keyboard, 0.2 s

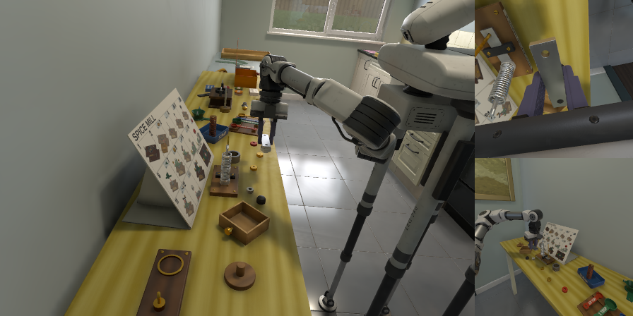R 120 384 841, -1 97 -24, 100 0 -3, 24. Camera 1402, 4 48 88, 100 -8 0

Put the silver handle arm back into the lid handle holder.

> a30 r29 s3 i2 x24
